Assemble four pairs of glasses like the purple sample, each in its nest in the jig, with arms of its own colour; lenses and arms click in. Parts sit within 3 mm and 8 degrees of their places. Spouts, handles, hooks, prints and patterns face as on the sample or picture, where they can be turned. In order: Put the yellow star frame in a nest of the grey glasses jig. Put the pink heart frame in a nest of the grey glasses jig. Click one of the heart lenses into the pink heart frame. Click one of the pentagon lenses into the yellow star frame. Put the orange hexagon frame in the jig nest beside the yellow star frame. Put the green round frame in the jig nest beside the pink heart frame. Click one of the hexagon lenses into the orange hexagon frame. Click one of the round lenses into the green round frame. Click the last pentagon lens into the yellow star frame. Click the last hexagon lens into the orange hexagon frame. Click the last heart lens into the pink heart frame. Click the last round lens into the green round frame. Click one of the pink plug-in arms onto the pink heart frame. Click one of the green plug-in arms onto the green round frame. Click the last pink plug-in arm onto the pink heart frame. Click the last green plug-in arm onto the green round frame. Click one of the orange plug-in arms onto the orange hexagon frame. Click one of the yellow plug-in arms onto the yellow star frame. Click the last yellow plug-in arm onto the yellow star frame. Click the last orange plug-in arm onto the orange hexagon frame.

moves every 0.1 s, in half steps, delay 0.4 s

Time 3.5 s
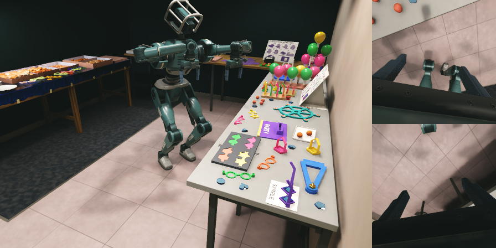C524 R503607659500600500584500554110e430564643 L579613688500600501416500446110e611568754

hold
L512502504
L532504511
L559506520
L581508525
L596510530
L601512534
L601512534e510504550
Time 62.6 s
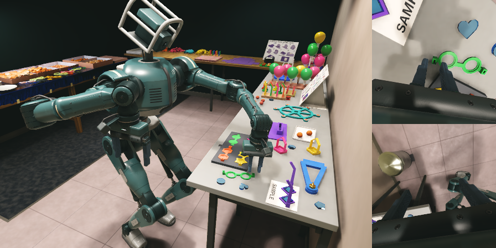C524 R455607426500600499410500544100e383574437 L567654473500600501401500514026e556590546

L500502500500500500474
hold
hold
hold
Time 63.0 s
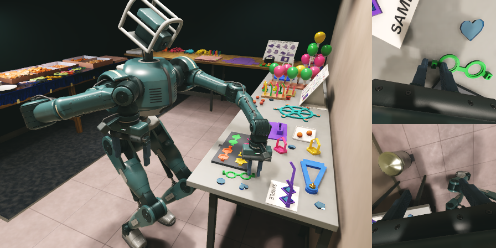C524 R455607426500600499410500544100e383574437 L567657473500600501401500514026e556591546

hold
hold
hold
hold
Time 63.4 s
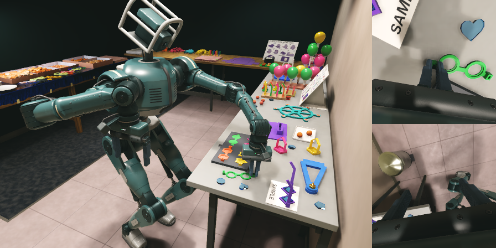C524 R455607426500600499410500544100e383574437 L567657473500600501401500514009e556591546

L500478500
L499456506500502500500
L497442530500512500500
L492442556500524500500
L489448573501550502500e547470572
L486460577501574502500e541474574
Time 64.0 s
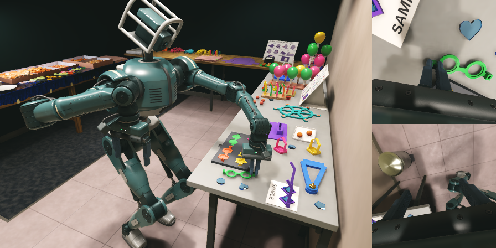C524 R455607426500600499410500544100e383574437 L567653473501600501401500514009e557589547

L486474579503586501500e535480575
L485484582503586501500
L485490582501586502500
L488494583500588500500
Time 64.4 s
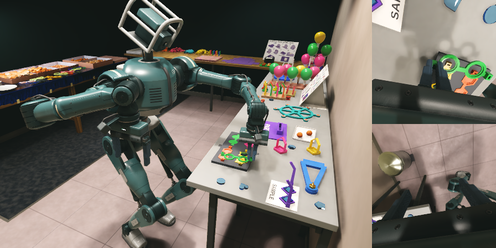C524 R455607426500600499410500544100e383573437 L564642487501600500412500547009e566583562

L487504581500586500500
L487512581502586499500e510500574
L486518579503584501500e507500576
L486522577501582502500e502504572
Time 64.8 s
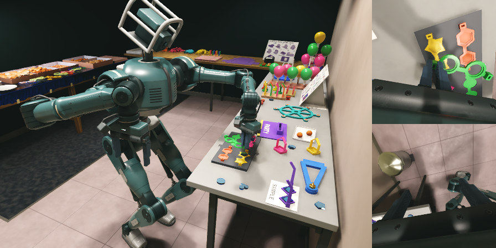C524 R455607426500600499410500544100e383574437 L561639506501600500465501594009e571582578

L487526574500570500500e498506569
L488528571500556500500
L490526556500530500500
L493520542500510500500
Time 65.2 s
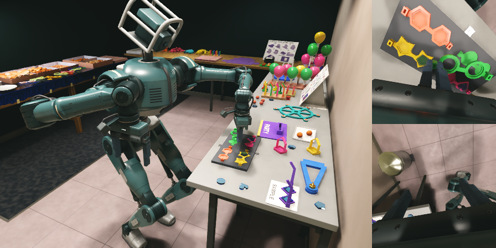C524 R455607426500600499410500544100e383574437 L558642521500600500518500598009e573582595

L498512523
hold
L500500500
hold
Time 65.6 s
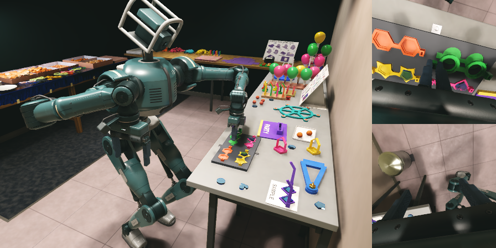C524 R455607426500600499410500544100e383574437 L555648533500600499543501590009e571584607

L500500500
L500510500501500502500
L500520500
L500524500
L500522500
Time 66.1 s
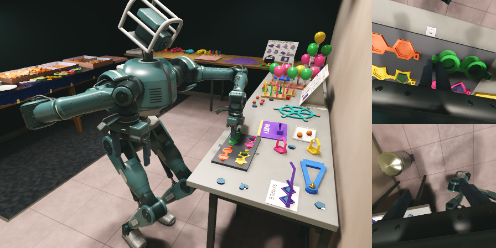C524 R455607426500600499410500544100e383574437 L555648534500600499543501590009e571584608

L498516501
L500510500
L500508500
L500508500
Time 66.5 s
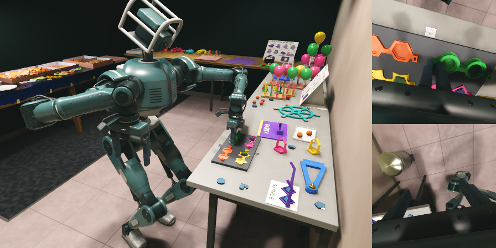C524 R455607426500600499410500544100e383574437 L555653534499600500543500590009e571586607

hold
hold
L500502500500500500511
hold
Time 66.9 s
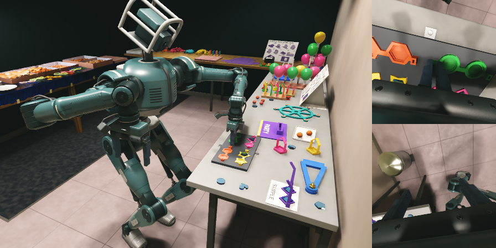C524 R455607426500600499410500544100e383574437 L555655535499600500543500590009e571587607

hold
hold
L500496500
L501478502
L503456508
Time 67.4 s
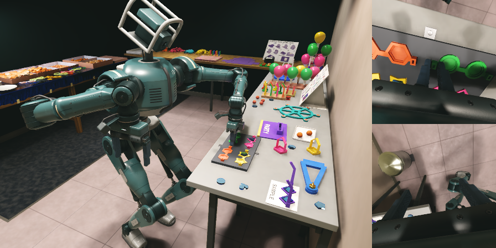C524 R455607426500600499410500544100e383574437 L555655535499600500543500590020e571587607

L516440533500494500500
L531438561500482500500
L539448582501458502500
L542462591501436502500
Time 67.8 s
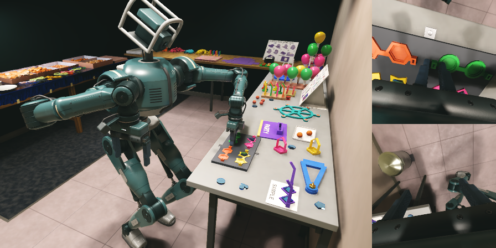C524 R455607426500600499410500544100e383574437 L555652535499600500543500590020e571585608

L542476587500420500500
L540486584502412499500
L539492582503410501500
L538496585501410502525
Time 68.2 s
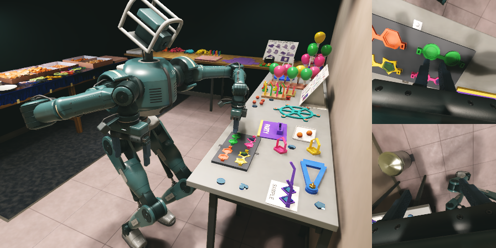C524 R455607426500600499410500544100e383574437 L562640548499600500522500597020e565581626

L539498582500410500500
L539500582500410500500
L539500582501410502500
L539500582503410501500
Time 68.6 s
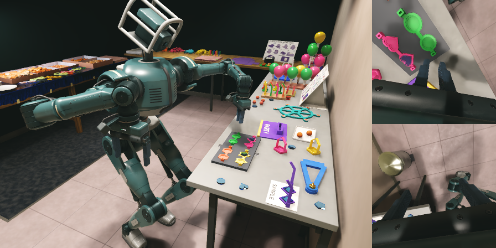C524 R455607426500600499410500544100e383574437 L570637567499600500459500591020e554580642

L539500579502410499500
Re499500498 L539500582500410500500e459504532
L539500582500410500500
L538500580500412500500
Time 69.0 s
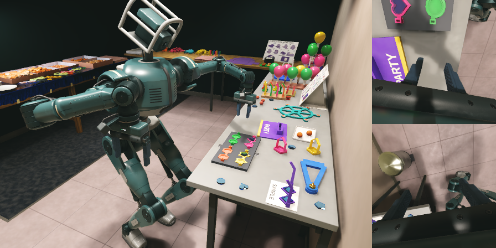C524 R455607426500600499410500544100e383574437 L578637585499600500411499546045e544579653

L539502582503410501500
L539500582500410500500
L539502582500410500500
L540502584500408500500e486502511
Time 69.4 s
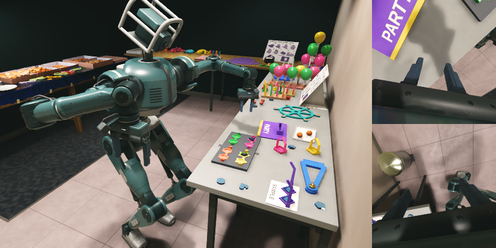C524 R455607426500600499410500544100e383574437 L586637602499600500402499481045e535579659

L539506582502410499500e491506505
L539508582502410499500e495504503
L538510580500410500500e502500499
L538512580500410500500e508500497
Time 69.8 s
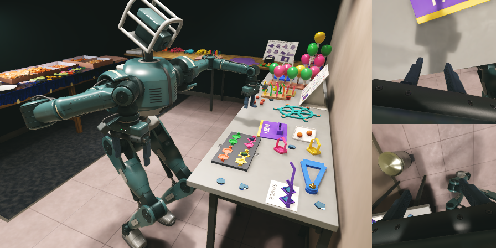C524 R455607426500600499410500544100e383574437 L594637620499600500435499424045e531578661

L539514582502410499500e513500494
L539516582502410499500e517500489
L539518586502412499500e525500487
L541520590500420500500e534502479
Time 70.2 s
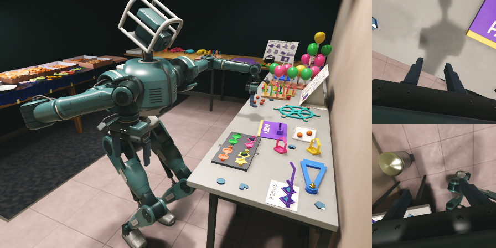C524 R455607426500600499410500544100e383574437 L602639638499600500497500400045e531579661

L542520587500440500500e541502472
L538520580502462499500e549504465
L531516565502482499500
L524512551
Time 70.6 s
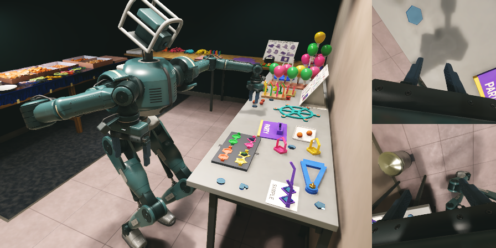C524 R455607426500600499410500544100e383574437 L610642656499600501559501419045e537579658

L514506527
hold
L501500502502500499500
hold
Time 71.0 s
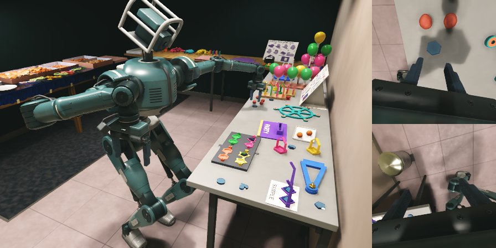C524 R455607426500600499410500544100e383574437 L617646673499600501577501436045e547580651

hold
L499514498
L499526498
L501536497
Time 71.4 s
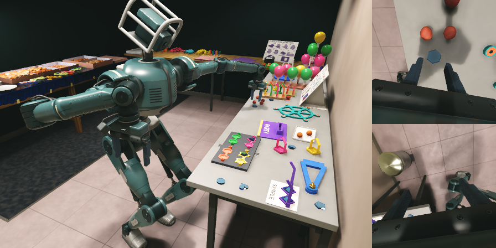C524 R455607426500600499410500544100e383574437 L618646674500600501577501436045e548580649

L502538499
L500532500
L498524501
L500516500
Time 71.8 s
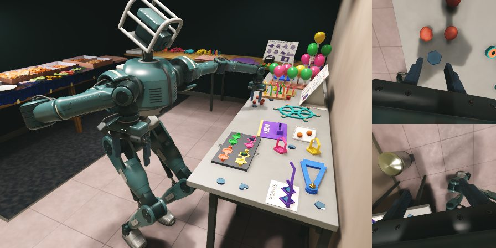C524 R455607426500600499410500544100e383574437 L618650674500600501577501436045e549581649

L502510499
hold
hold
L500500500500500500460
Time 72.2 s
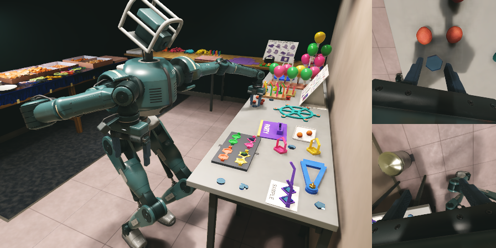C524 R455607426500600499410500544100e383574437 L618656674500600501577501436045e550582647

L500500500500500500460
L500500500500500500460
hold
hold
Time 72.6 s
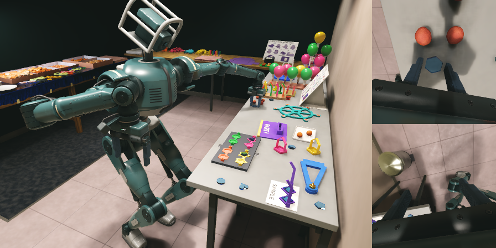C524 R455607426500600499410500544100e383574437 L618657674500600501577501436044e551582647

hold
L500478500
L497456495
L486438473498502501500
L475432447498508501500
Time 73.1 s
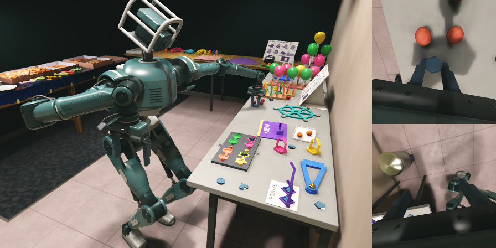C524 R455607426500600499410500544100e383574437 L618657674500600501577501436031e551582647

L466436429500518500500e440492551
L460444416500530500500e447498540
L458460409500542500500e458500531
L455474404498554501500e468500520
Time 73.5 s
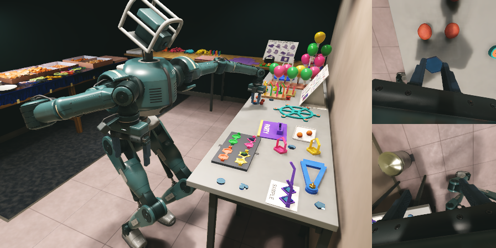C524 R455607426500600499410500544100e383574437 L616648670499600501576501435031e543579654

L452486400499560503500e476502515
L451492398499562503500e485502509
L450498397499564503500e491500505
L451502398497566502500e498500501
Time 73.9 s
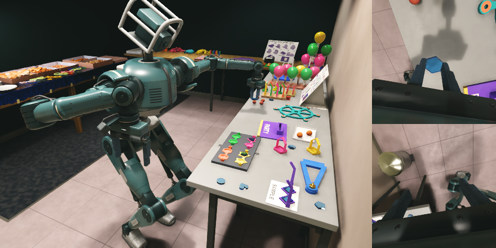C524 R455607426500600499410500544100e383574437 L607636650501600502553501415031e532579661

L450504397498566504500e507500496
L450502399499564503500e514500492
L450502399498564501500e521500489
L451502398498564501500e527500483
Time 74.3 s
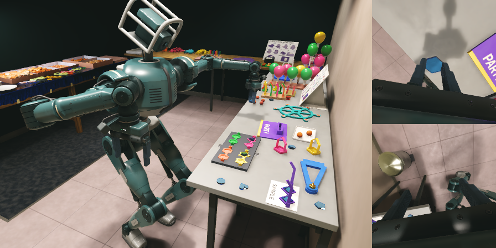C524 R455607426500600499410500544100e383574437 L598635631501600502516501401031e530579662

L452502400498562501500
L452500400500562500500
L452500400500562500500
L451500401501562502500
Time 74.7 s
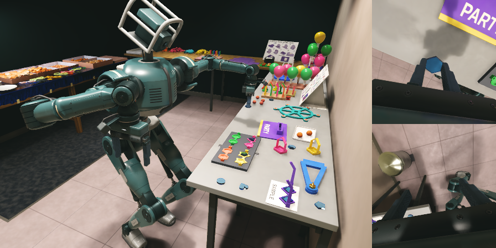C524 R455607426500600499410500544100e383574437 L588635609500600500468500405031e534579660

L451502401499564503500
L453506402498564501500
L452508400498562501500
L453512402500562500500e563500423
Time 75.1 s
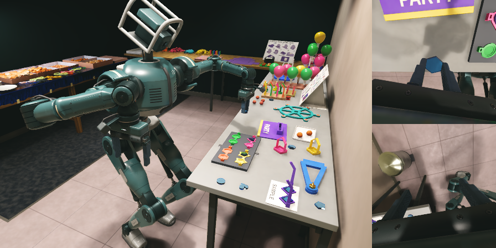C524 R455607426500600499410500544100e383574437 L578635588500600501429500429031e545579652

L455516404500562500500e560498414
L453520402498562501500e554500408
L452522403498562501500
L454524406497560499500
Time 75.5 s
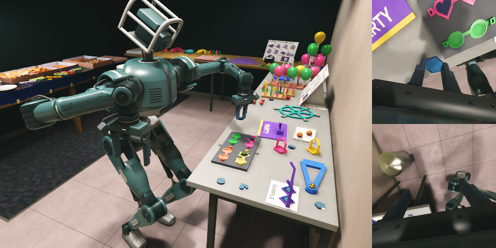C524 R455607426500600499410500544100e383574437 L568637566499600501405499469031e558580638

L454526406497552499500
L457526407500540500500
L460524416500526500500
L465522428500516500500
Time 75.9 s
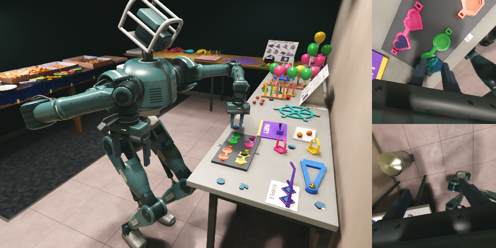C524 R455607426500600499410500544100e383574437 L558641545499600501401499516031e569581617

L473518444e501506433
L481512458498502501500
L490506476
hold
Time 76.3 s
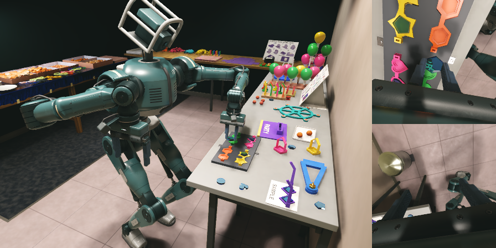C524 R455607426500600499410500544100e383574437 L549647524499600501409499542031e572585595

hold
hold
hold
L501508502501500497500
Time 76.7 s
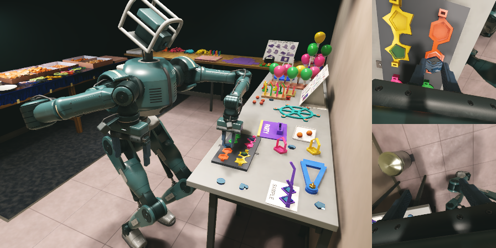C524 R455607426500600499410500544100e383574437 L546649518499600500410499543031e572585589

L499518503501498497500
L498520501
L500518500
L500516500
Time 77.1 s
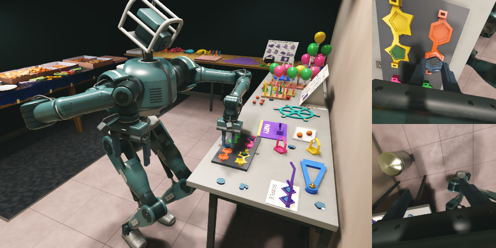C524 R455607426500600499410500544100e383574437 L546650519500600500410500543031e572585589

L500514500
L500516500
L500522500
L500528500
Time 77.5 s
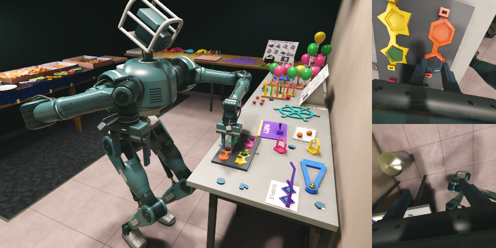C524 R455607426500600499410500544100e383574437 L546654519500600500409500542031e572587588

L501538502
L501540502
hold
hold
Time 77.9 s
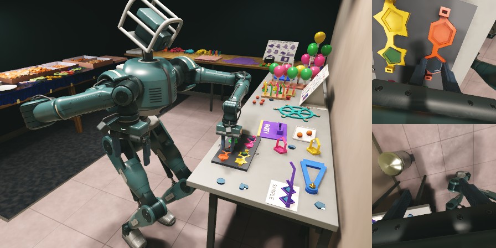C524 R455607426500600499410501544100e383574437 L546655519500600500409500542031e572588588

hold
L501520502
L500502500
L500498500
L500498500502500499510
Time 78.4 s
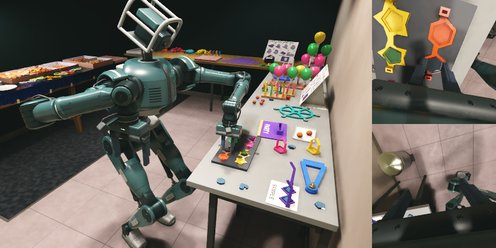C524 R454607426500600499410501544100e383574437 L546655519500600500409500542031e572588588

L500498500502500499508
hold
hold
L500496500
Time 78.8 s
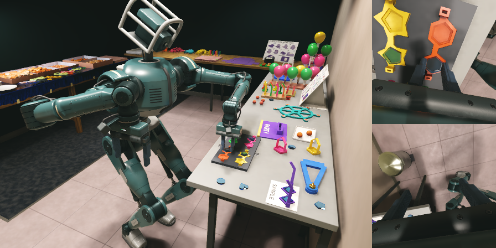C524 R455607426500600499410500544100e383574437 L546655519500600501409500542033e572588588

L499478498
L497460492
L491450463500498500500e499472463
L482452433500494500506
L476460411500490500500
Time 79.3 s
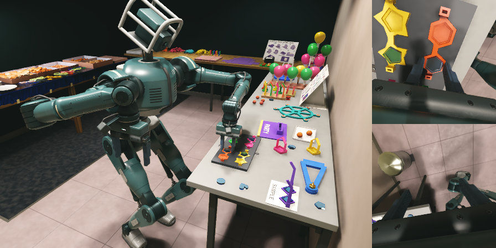C524 R455607426500600499410500544100e383574437 L546654519500600501409500543039e572587588

L471472400500488500500
L469486397500486500500
L472496397498486501500
L472506397497486499500e453502409
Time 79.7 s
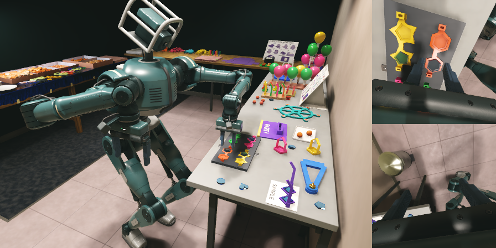C524 R455607426500600499410500544100e383574437 L544644509500600501408500540045e571583576

L472514397499486498500e445504412
L474520405500486500500e440506415
L478524419498490501500
L483522435497494499500
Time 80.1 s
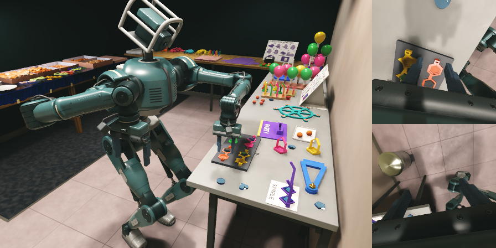C524 R455607426500600499410500544100e383573437 L538641487500600501405499530045e563583554

L488520454
L495512473
hold
hold
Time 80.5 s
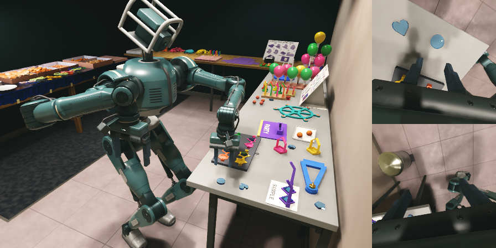C524 R455607426500600499410500544100e383574437 L533645468499600501402499522045e551585539

hold
L500514500
L500526500500502500500
L500536500
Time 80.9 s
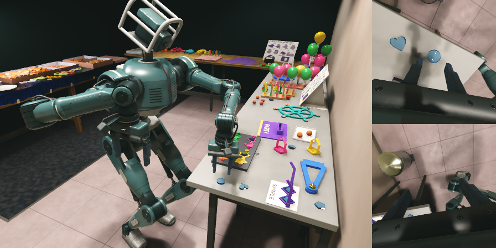C524 R455607426500600499410500544100e383574437 L532647463500600501402500521045e548585536

L500538500
L500534500
L500526500
L500514500
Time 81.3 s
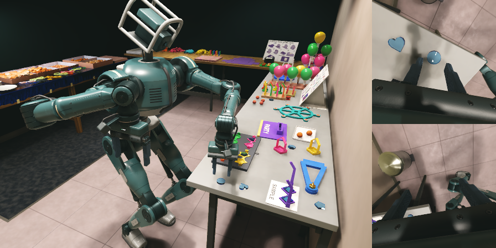C524 R455607426500600499410500544100e383574437 L532652463500600501403500522045e547588536

L500508500
hold
hold
L500500500500500500460
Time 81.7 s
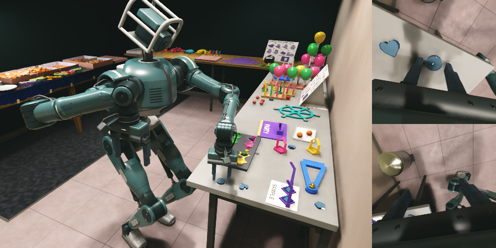C524 R455607426500600499410500544100e383574437 L532657463500600501403500522045e546591536

L500500500500500500460
L500500500500500500460
hold
hold
